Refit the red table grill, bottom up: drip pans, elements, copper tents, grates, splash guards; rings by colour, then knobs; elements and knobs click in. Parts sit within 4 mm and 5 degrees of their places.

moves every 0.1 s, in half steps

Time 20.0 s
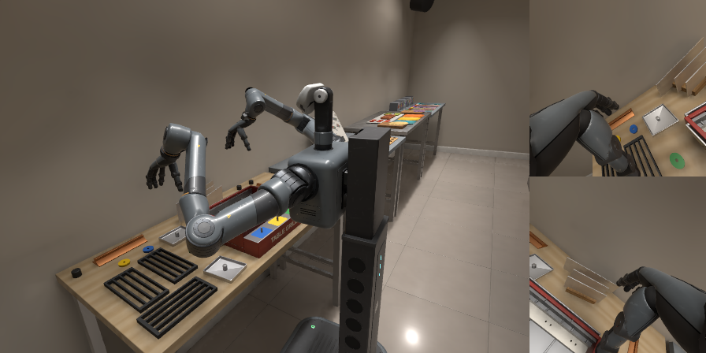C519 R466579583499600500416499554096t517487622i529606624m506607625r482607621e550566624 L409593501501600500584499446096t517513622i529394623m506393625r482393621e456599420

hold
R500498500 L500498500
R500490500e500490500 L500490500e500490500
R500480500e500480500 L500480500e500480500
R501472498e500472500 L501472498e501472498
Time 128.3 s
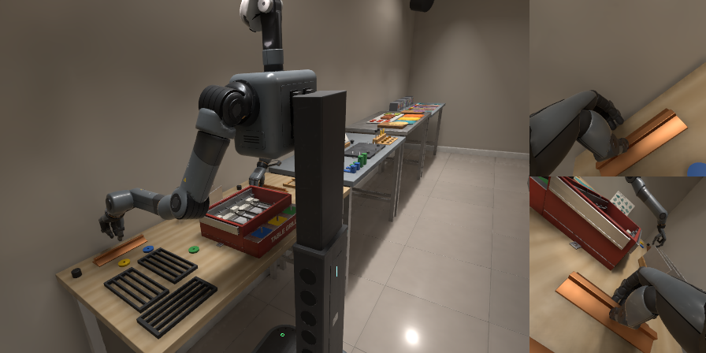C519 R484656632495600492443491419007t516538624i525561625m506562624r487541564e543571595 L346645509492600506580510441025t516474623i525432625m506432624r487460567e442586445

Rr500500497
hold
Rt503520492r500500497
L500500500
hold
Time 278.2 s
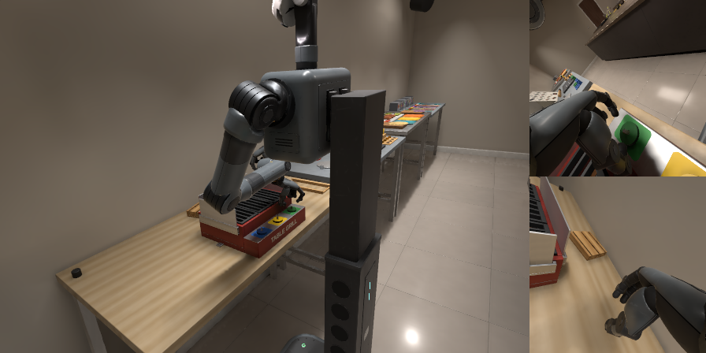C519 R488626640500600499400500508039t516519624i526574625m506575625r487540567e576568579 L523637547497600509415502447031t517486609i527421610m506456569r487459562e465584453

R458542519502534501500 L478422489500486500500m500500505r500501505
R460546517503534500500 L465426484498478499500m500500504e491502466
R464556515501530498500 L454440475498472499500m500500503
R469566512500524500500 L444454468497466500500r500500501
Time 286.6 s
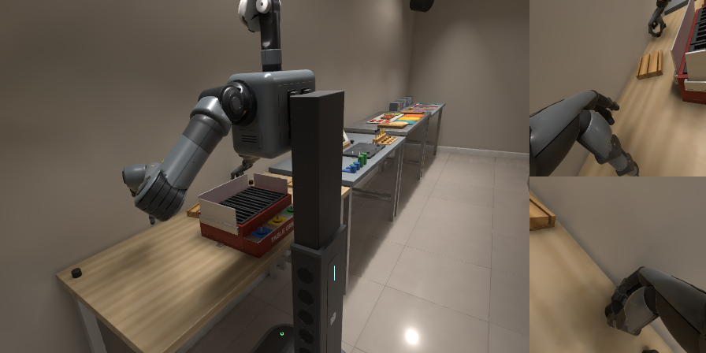C519 R454657663501600500407501536021t516528624i525565625m506566624r486543557e528574592 L388623505501600500532500405089t517509623i529396624m506411625r487460566e438563406

Lt500505499i500498499m500472502
Li500497499
hold
R500492500 L500490497t500494501i500504500m500506499
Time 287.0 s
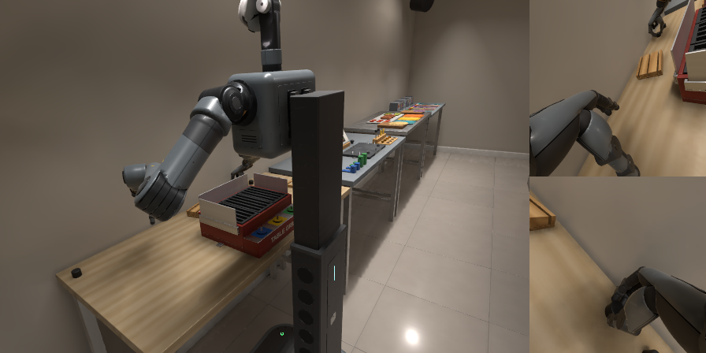C519 R454657663501600500407501536021t516528624i525565625m506566624r486543557e528574592 L388623505501600500532500405096t516512622i529395624m506394625r487460566e438563406

R501478498 L496472492500498500500t500489502i499511501m500512500
R502452497502498501500 L491464476500496500500t500486501i499512500m500512500
R506426492502492501500 L482470454500492500500t500487500i499511500m500513500
R513410482500486500500 L469486432500486500500t500490500i499511500m500512500
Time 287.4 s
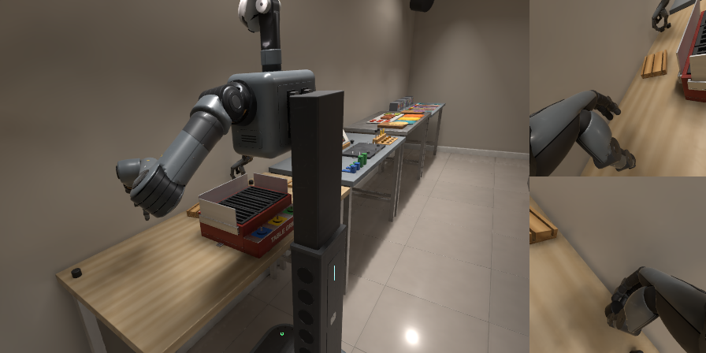C519 R454648662500600501406500534021t516528624i525565625m506566624r486543557e535574592 L386617500501600500535499406073t517498624i528409625m506407625r487460566e439559402

R518404473500478500500 L458504419500482500500t500489500i499512500m500512500
R522406467499474502500 L448520416500480500500t500487500i499511500m500512500
R525406466497470500500 L439528422500478500500t500497500i500499500m500501500
R523420470498472499500 L431532429500478500500t500494500i500501500m500502500r500500498
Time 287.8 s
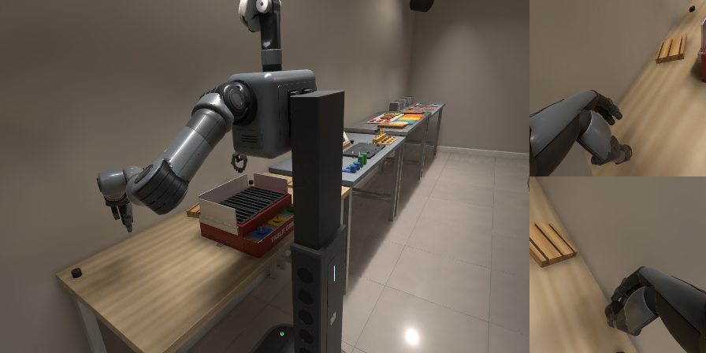C519 R460625655500600501401500514021t516528624i525565625m506566624r486543557e549571594 L373621481501600500550500413050t517486624i527419625m506419625r487460566e443554396

R519440474498476499500 L424532438499476502500t500499500i500505500m500504500r500500501
R514472481497482500500 L415532449499476502500t500497500i500505500m500505500r500500501
R507502490497490500500 L410532460499476502500t500497500i500505500m500504500r500500501
R504518495498496499500t503516495m500494498 L405530474500476500500t500496500i500501500r500500499
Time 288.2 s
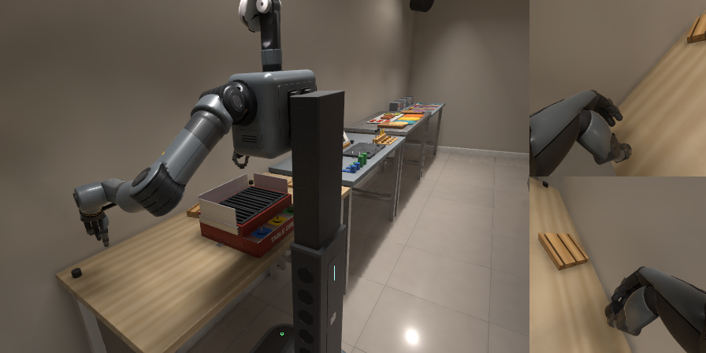C519 R463620651500600500400500503021t516528624i525565625m506566624r486543557e554568595 L357627471501600500563500422043t517483624i526424625m506424625r487460567e440557400

R500512500500498500500 L404530486500478500500t500499500i500501500m500501500r500501500
R500504500 L402530497499478502500t500498500i500502500m500502500r500501500
L402532507499478502500t500500499i500501500m500501500r500500501
L408538514499482502500t500500499
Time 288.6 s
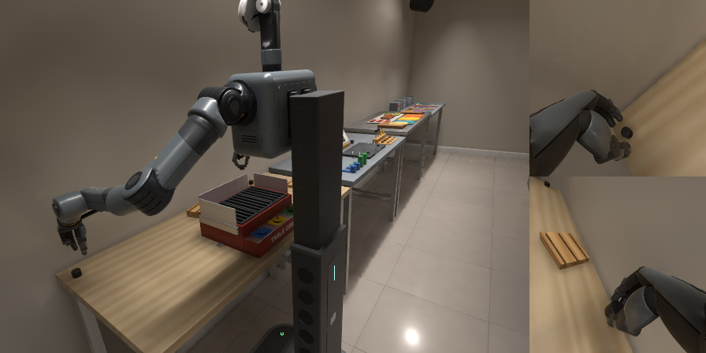C519 R463622651500600500400500502021t517529623i525565625m506566624r486543557e554568595 L334635470501600500576499435038t517481623i526426625m506426624r487460567e429563413

L418548519499484502500t500501500
L438554519499488502500
L465554514499494502500
L487538508
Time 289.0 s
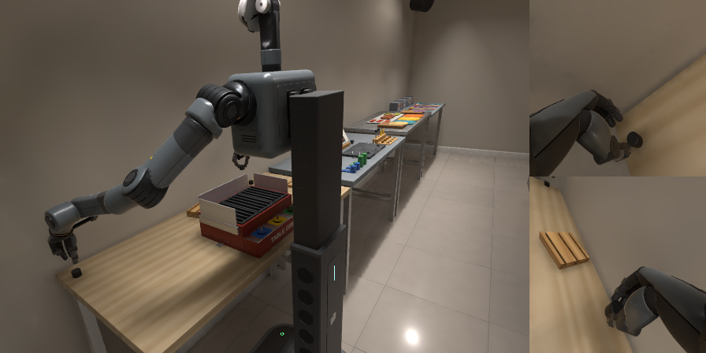C519 R462622651500600500400500503021t517529623i525565625m506566624r486543557e554568595 L322646473501600500580499440039t517482624i526426625m506426624r487460567e420566430

L498518503
hold
hold
hold
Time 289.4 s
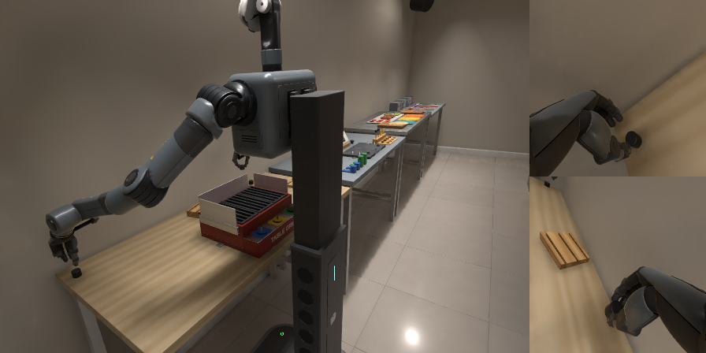C519 R463622651500600500400500503021t517529623i525565625m506566624r486543557e554568595 L322647473500600500580499440039t517482624i526426625m506426624r487460567e419566432

hold
hold
L500500500
L500500500
hold
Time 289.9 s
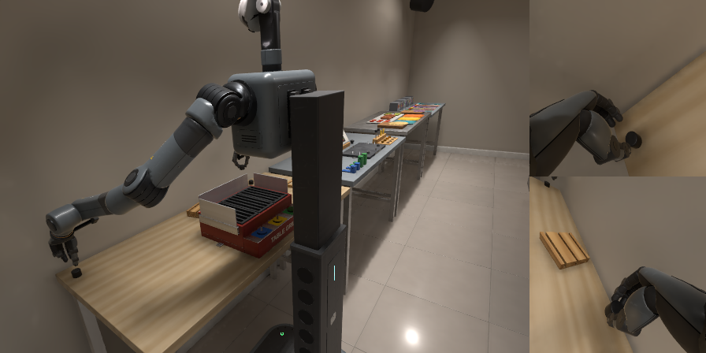C519 R463622651500600500400500503021t517529623i525565625m506566624r486543557e554568595 L322647473500600500580499440039t517482624i526426625m506426624r487460567e419567432

hold
L502520501
L503538502500498500500
L503542502
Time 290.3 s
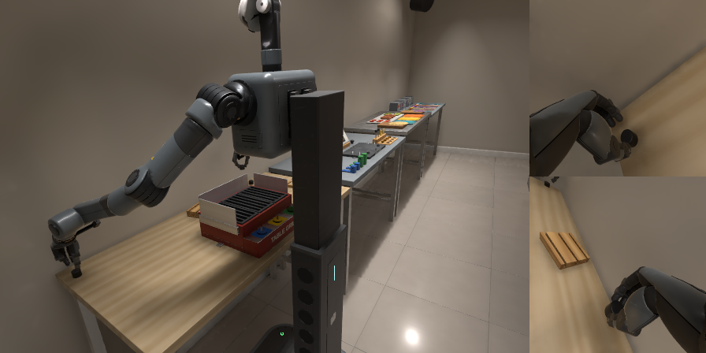C519 R462622651500600500400500503021t517529623i525565625m506566624r486543557e554568595 L322652473500600500581499441039t517482624i526426625m506426624r487460567e419567435

L502536501t500497500i500503500m500503500
L503530500t500495500i499506500m500505500
L501524498t500495500m500505500
L501514498t500495500i499506500m500505500
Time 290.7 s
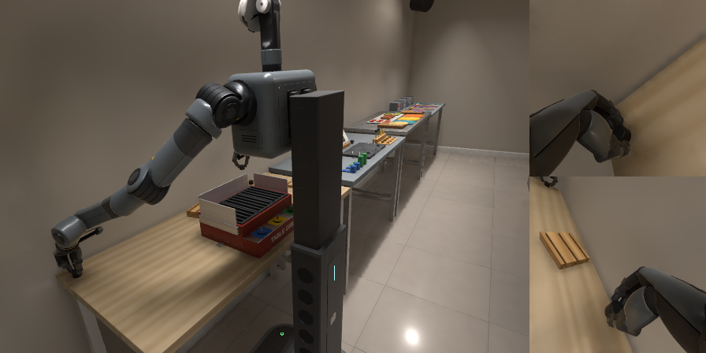C519 R462622651500600500400500503021t517529623i525565625m506566624r486543557e554568595 L323658473500600500581499441031t517478624i526431625m506430625r487460567e418568440

Lt500496500i499506500m500505500
L500500500t500496500i499506500m500505500
Lt500496500i499506500m500505500
Lt500498499i500502499m500501499r500500499
Lt501491498i500504499m500503499r500500498
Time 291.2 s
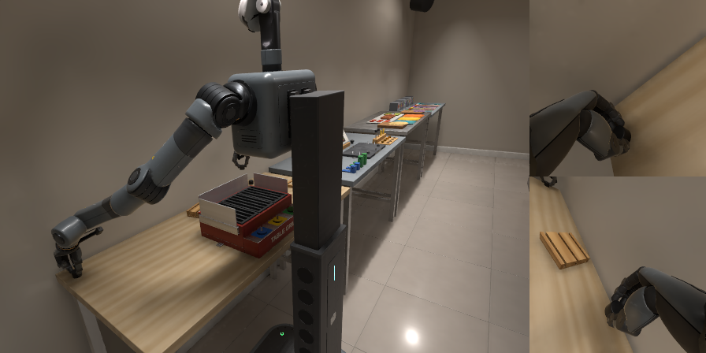C519 R463622651500600500400500503021t517529623i525565625m506566624r486543557e554568595 L323658473500600500581500441023t517475624i525437625m506435625r487460567e417568441

Lt501485496i500506498m500505498r500500497
Lt502484496i499508498m500506498r500500497
Lt502484496i499509497m500508497r500500497
Lr500500497
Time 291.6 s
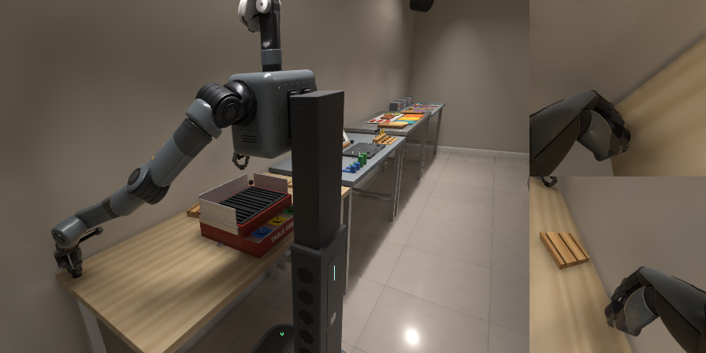C519 R463622651500600500400500503021t517529623i525565625m506566624r486543557e554568595 L323658473500600500581500441021t517473623i525437625m506435625r487460564e417568441

Li499509497r500500497
Lr500500497
hold
Lr500499497
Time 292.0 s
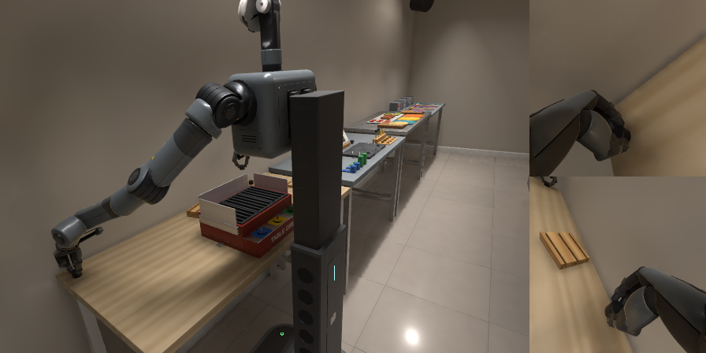C519 R462622651500600500400500503021t517529623i525565625m506566624r486543557e554568595 L323658473500600500581499441020t517473623i525437625m506435624r487460560e417568441

L500498500
L500488500
L498476499r500499498
L498468499
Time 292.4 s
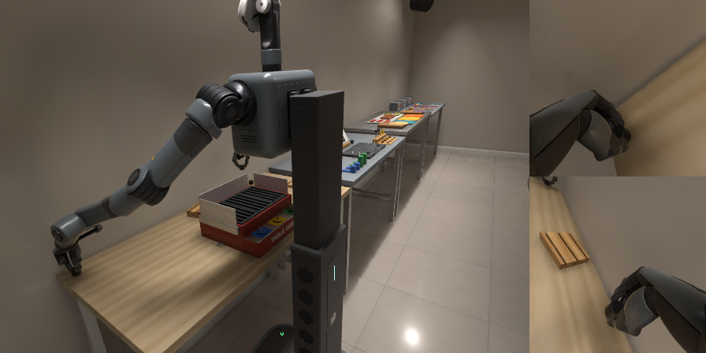C519 R462622651500600500400500503021t517529623i525565625m506566624r486543557e554568595 L322656473500600499581499441020t517473623i525437625m506435624r487459557e418568439

L501468498
L503486500
L500504500
hold
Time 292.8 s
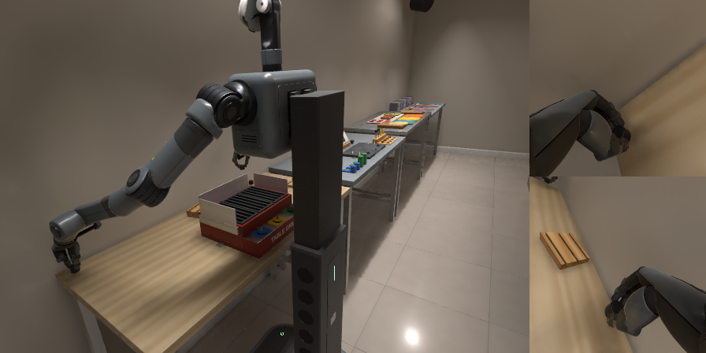C519 R463622651500600500400500503021t517529623i525565625m506566624r486543557e554568595 L323653473500600500581499441020t517473623i525437625m506435624r487458556e419568436

hold
L500500500
hold
hold
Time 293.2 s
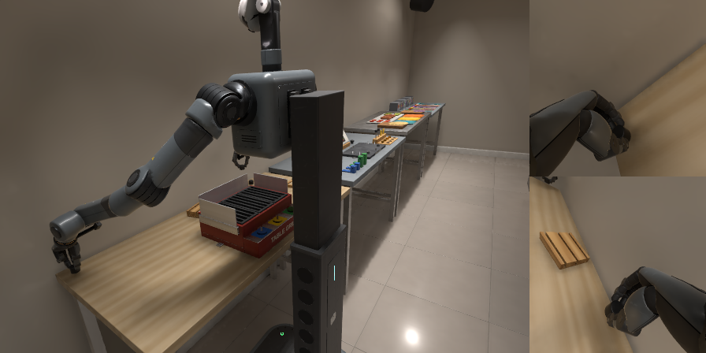C519 R463622651500600500400500503021t517529623i525565625m506566624r486543557e554568595 L323653473500600500581500441020t517473623i525437625m506435624r487458556e419568436

hold
B496500500
B486500500
B471500500
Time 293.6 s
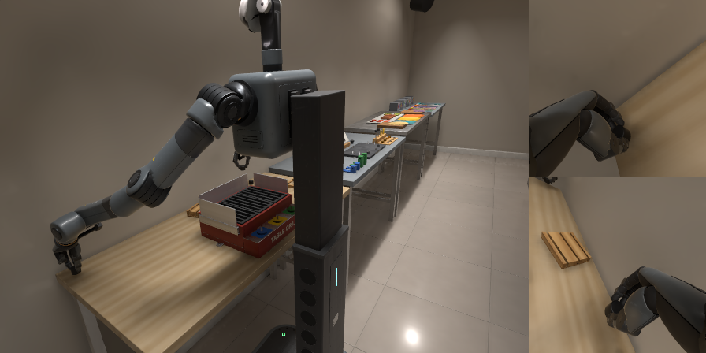C519 R464623650501600500400501502021t517529623i525565625m506566624r486543557e556568594 L325654472501600499581499441020t517473623i525437625m506435624r487458556e421568435

B457500500
B447500500
B442500500
B441500500
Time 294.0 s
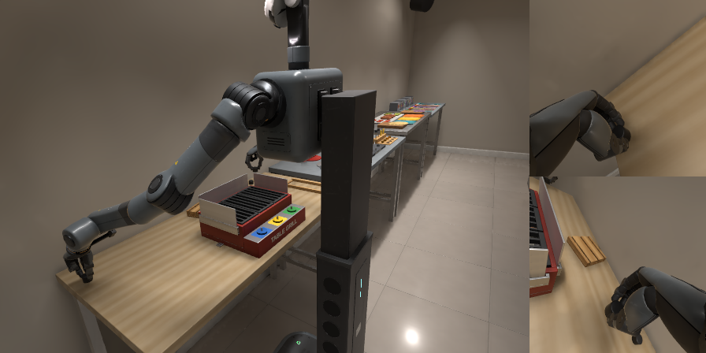C519 R482622637500600500400500502021t517529623i525565625m506566624r486543557e573568581 L342653459500600500581499441020t517473623i525437625m506435624r487458556e438568423

B446500500
B454500500
B466500500
B480500500
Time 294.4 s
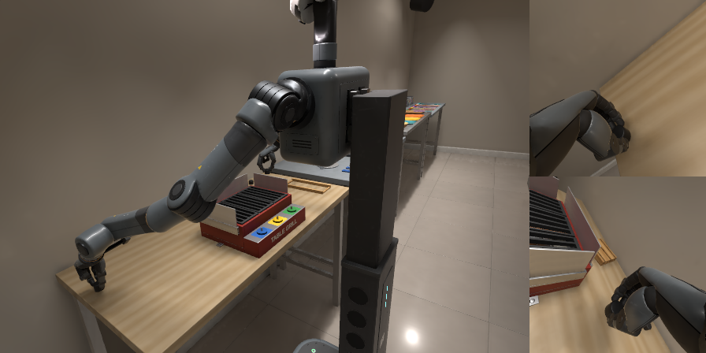C519 R498621625500600501400500503021t517529623i525565625m506566624r486543557e589569569 L358653447500600500581500441020t517473623i525437625m506435624r487458556e454568411

hold
hold
hold
hold
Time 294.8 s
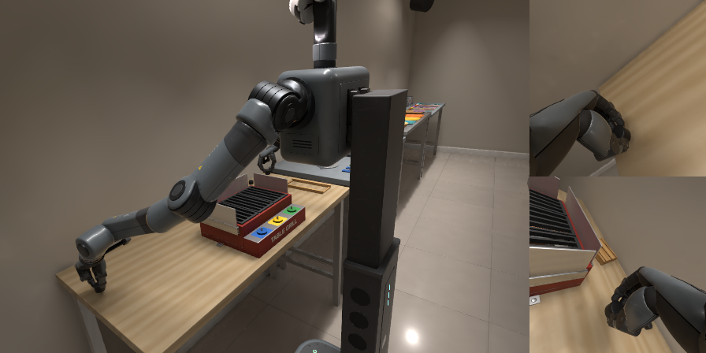C519 R498622625500600500400500502021t517529623i525565625m506566624r486543557e591569569 L359654447501600499581499441020t517473623i525437625m506435624r487458556e455568410

hold
hold
L507474500500502500500
L510452507500508500500
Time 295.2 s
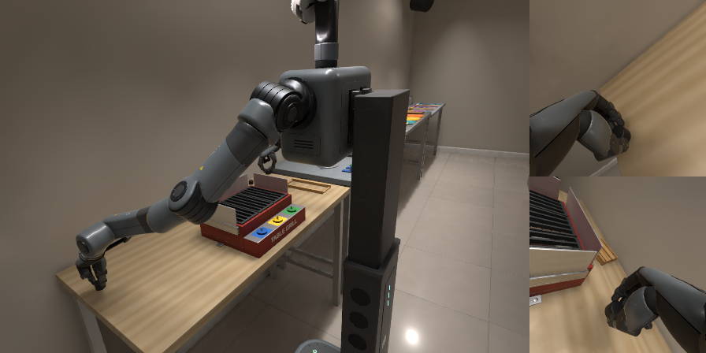C519 R499622624500600500400500502021t517529623i525565625m506566624r486543557e591568569 L360650447500600500580500440020t517473623i525437625m506435624r487458556e456568408

L527442518500518500500
L546442525500530500500
L561452528500536500500
L568464533500538500500
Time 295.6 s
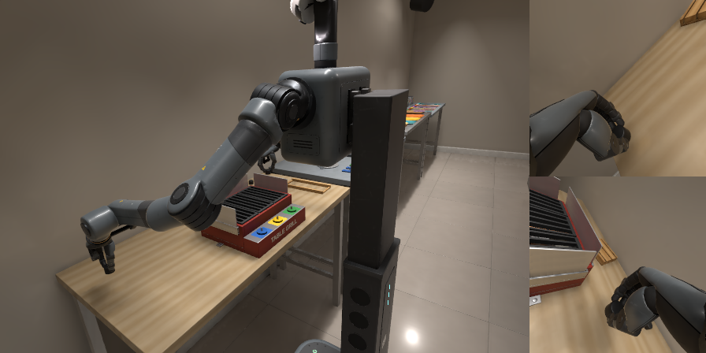C519 R499622624500600500400500502021t517529623i525565625m506566624r486543557e590568569 L368640452500600499568500426020t517473623i525437625m506435624r487458556e460565396

L569474534501538498500
L568474536501540498500
L570474537501540498500
L573474539501540498500
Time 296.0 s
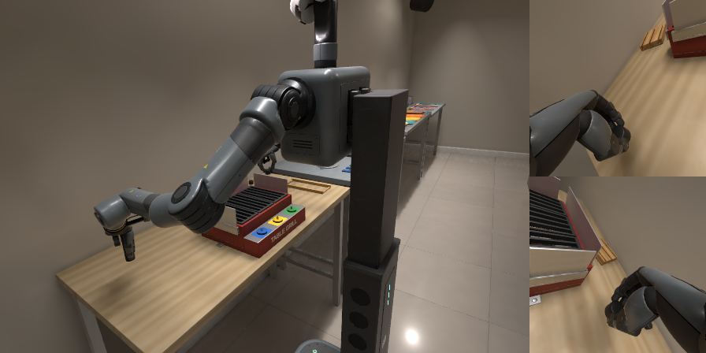C519 R499622625500600500400500502021t517529623i525565625m506566624r486543557e590568569 L385633460500600499541500409020t517473623i525437625m506435624r487458556e463562389

L577472540501540498500
L577470540500538500500
L581470543500538500500
L584470545501540498500
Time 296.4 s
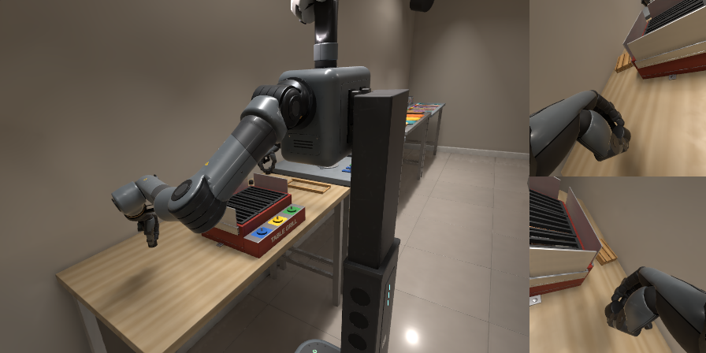C519 R499622624500600500400500502021t517529623i525565625m506566624r486543557e590568569 L400628468499600499517500401020t517473623i525437625m506435624r487458556e465560384

L587470544500540497500
L590468547500538497500
L591466548500538500500
L591464548501536498500
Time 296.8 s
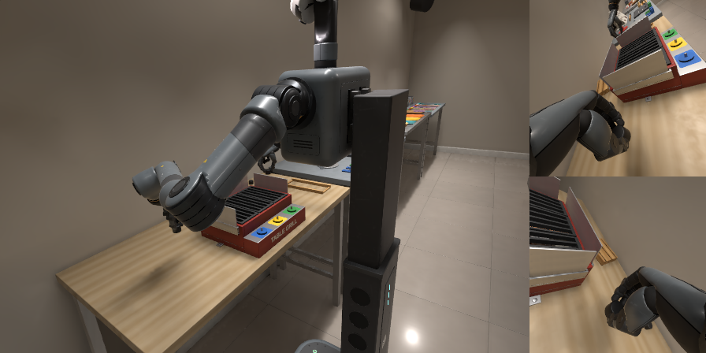C519 R499622624500600500400500502021t517529623i525565625m506566624r486543557e591568569 L419621478500600499488499401020t517473623i525437625m506435624r487458556e464558383

L594464548501534498500
L593466549501532498500
L593466549498532499500
L593464549498530499500
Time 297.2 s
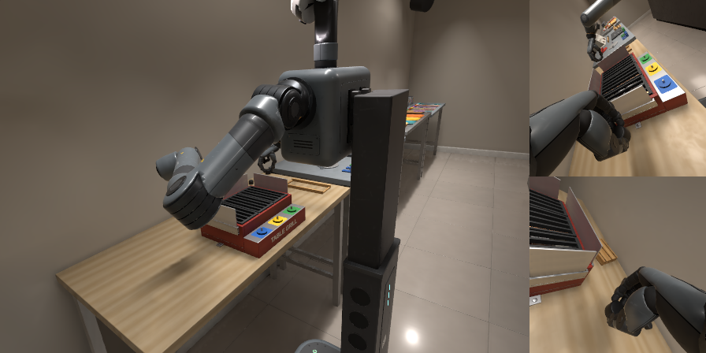C519 R499622624500600500400500502021t517529623i525565625m506566624r486543557e591568569 L442612489500600499462499408020t517473623i525437625m506435624r487458556e462558386

L593466549501528498500
L593466549501524498500
L594466548501522498500
L594466548500522500500
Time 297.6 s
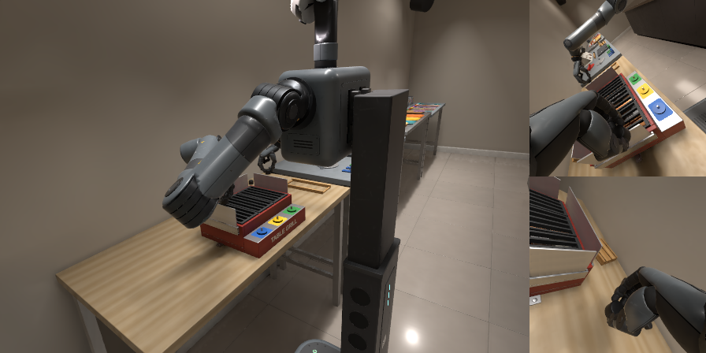C519 R499622624500600500400500502021t517529623i525565625m506566624r486543557e591568569 L462605500501600500446500416020t517473623i525437625m506435624r487458556e459561393

L593470549500520500500
L595476550501518498500
L596484549501516498500
L593492546501516498500
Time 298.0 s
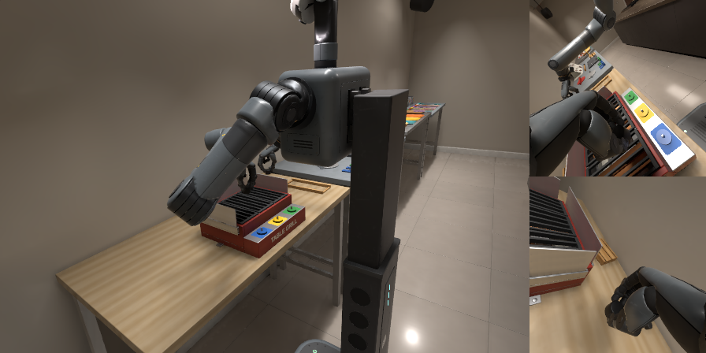C519 R499622625500600500400500502021t517529623i525565625m506566624r486543557e591568569 L483600510501600500435500424020t517473623i525437625m506435624r487458556e456567405

L587504544501512498500
L579518541500510500500
L570530537500508500500
L563542532501506498500
